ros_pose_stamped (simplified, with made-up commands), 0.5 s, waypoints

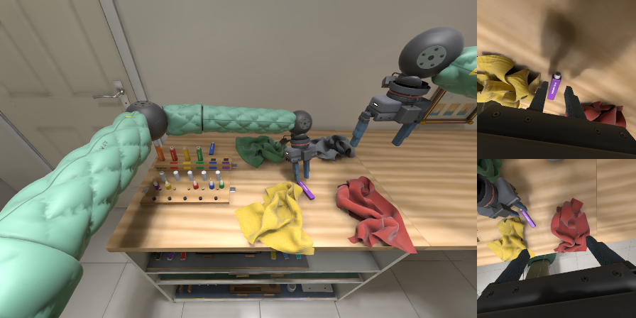R 536 -400 260, 0 0 -100, 0 -100 0, 110. L 619 -268 42, -40 -13 -91, 30 -95 0, 33. Base. Camera 147 -9 533, 77 -2 -64, -3 -100 0
right_pose: {position: {x: 0.5361, y: -0.3998, z: 0.2599}, orientation: {x: 1.000, y: 0.000, z: -0.001, w: 0.000}}
right_gripper: {position: 0.1100}
left_pose: {position: {x: 0.6189, y: -0.2680, z: 0.0417}, orientation: {x: 0.965, y: 0.146, z: -0.214, w: 0.033}}
left_gripper: {position: 0.0327}
base: {forward: 0.0000, left: 0.0000, turn_left: 0.000}

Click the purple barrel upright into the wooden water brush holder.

right_pose: {position: {x: 0.5359, y: -0.3998, z: 0.2599}, orientation: {x: 1.000, y: 0.000, z: -0.001, w: 0.000}}
left_pose: {position: {x: 0.6087, y: -0.2684, z: 0.0180}, orientation: {x: 0.965, y: 0.146, z: -0.214, w: 0.033}}
